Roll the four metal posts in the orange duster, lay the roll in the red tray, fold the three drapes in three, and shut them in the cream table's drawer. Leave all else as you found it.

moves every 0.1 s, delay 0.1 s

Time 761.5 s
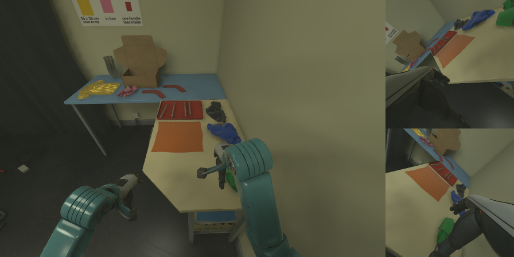C542 R522605317500600500500500600096t515488623i521606624m504606625e550612255 L447632304500600500500500400096t515512623i521394624m504394625e419614220 E501541

hold
B500501499
B501504497
B501509493
B502513489
B503517486
B504521483
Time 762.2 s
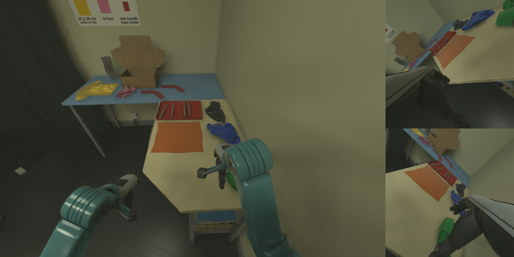C541 R522605317500600500500500600096t515488623i521606624m504606625e549612255 L447632304500600500500500400096t515512623i521394624m504394625e418614221 E501541

B505526480
B505530476
B506533473
B507536470
B508540467
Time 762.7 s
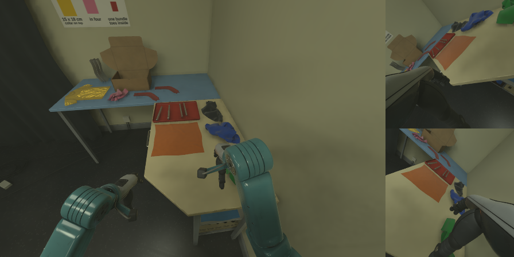C541 R522605317500600500500500600096t515488623i521606624m504606625e548612255 L447632304500600500500500400096t515512623i521394624m504394625e417614222 E501541

B508544464
B509548462
B510551459
B511553456
B511556454
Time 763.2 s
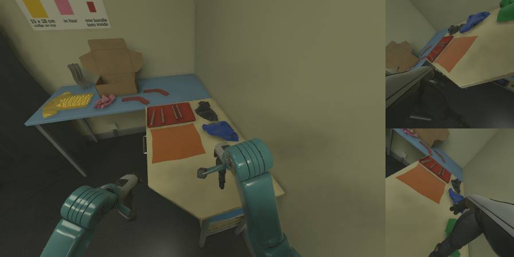C541 R522605317500600500500500600096t515488623i521606624m504606625e547612255 L447632304500600500500500400096t515512623i521394624m504394625e416614223 E501541

B512558452
B513561450
B513563449
B513565447
B514567445
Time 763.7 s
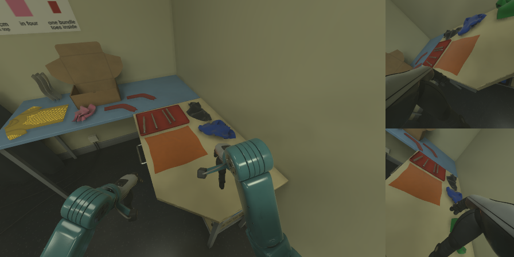C541 R522605317500600500500500600096t515488623i521606624m504606625e550612255 L447632304500600500500500400096t515512623i521394624m504394625e419614221 E501541

B515569444
B515570443
B515571442
B515571441
B515572441
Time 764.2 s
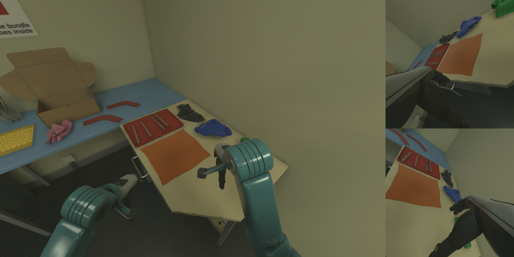C541 R522605317500600500500500600096t515488623i521606624m504606625e547612255 L447632304500600500500500400096t515512623i521394624m504394625e416614223 E501541

B516573441
B516573441
B516572441
B515572441
B515571441
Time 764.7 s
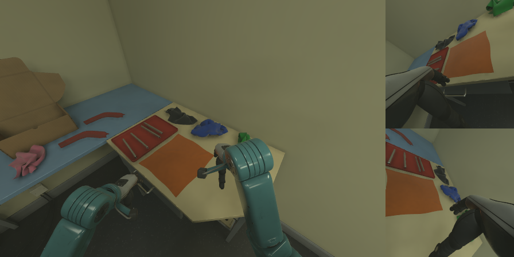C541 R522605317500600500500500600096t515488623i521606624m504606625e547612255 L447632304500600500500500400096t515512623i521394624m504394625e416614223 E501541

B515570442
B515569443
B514568444
B514567446
B513565448
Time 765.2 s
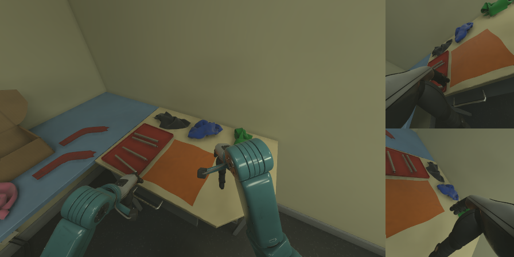C541 R522605317500600500500500600096t515488623i521606624m504606625e550612256 L447632304500600500500500400096t515512623i521394624m504394625e420614221 E501541

B513562449
B513560450
B512558452
B511555455
B510552458
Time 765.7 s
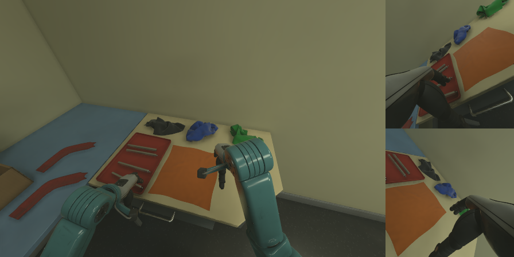C542 R522605317500600500500500600096t515488623i521606624m504606625e548612255 L447632304500600500500500400096t515512623i521394624m504394625e417614222 E501541

B509549460
B509546462
B508543465
B507539468
B507536471
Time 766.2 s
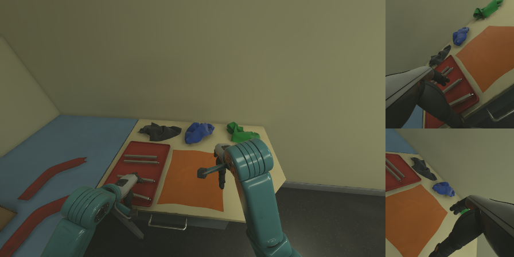C542 R522605317500600500500500600096t515488623i521606624m504606625e549612255 L447632304500600500500500400096t515512623i521394624m504394625e418614222 E501541

B506532474
B505528478
B504524481
B503520484
B502515487
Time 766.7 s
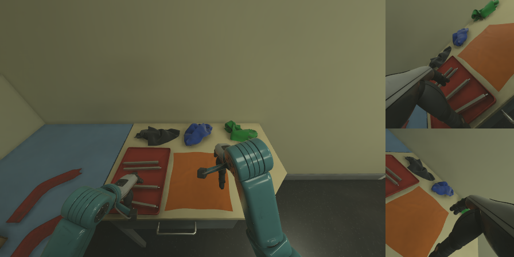C542 R522605317500600500500500600096t515488623i521606624m504606625e550612255 L447632304500600500500500400096t515512623i521394624m504394625e420614221 E501541

B502511491
B502507494
hold
hold
hold
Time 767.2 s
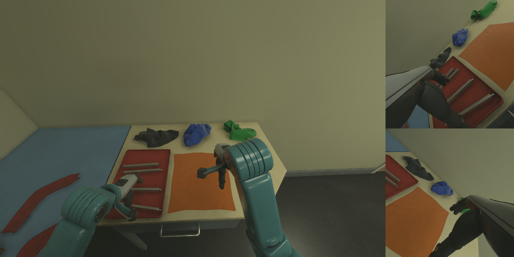C542 R522605317500600500500500600096t515488623i521606624m504606625e550612255 L447632304500600500500500400096t515512623i521394624m504394625e420614220 E501541

hold
hold
E500501
E499513
E497531
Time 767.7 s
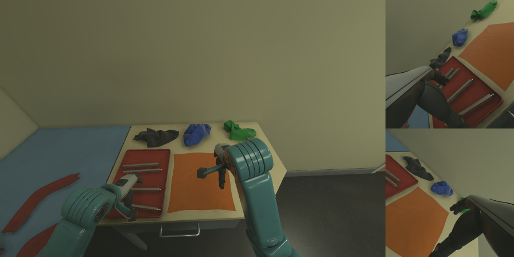C542 R522605317500600500500500600096t515488623i521606624m504606625e550612255 L447632304500600500500500400096t515512623i521394624m504394625e419614221 E501542

E496543
E497537
hold
hold
hold
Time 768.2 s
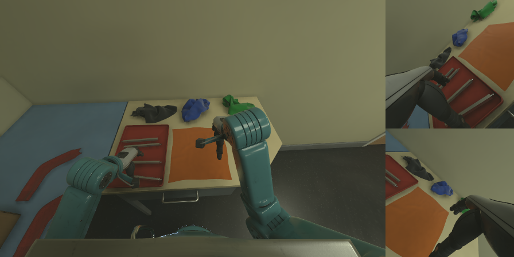C551 R521602319500600500499500600096t515488623i521606624m504606625e549608258 L446628305500600500501500400096t515512623i521394624m504394625e420611221 E500551

hold
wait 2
L500501500t500499500i500501500m500501500
L499502500t500494501i500506501m500507500
L499504500500501500500t500489501i500511501m500512500
L498506500t500486501i500514501m500512500
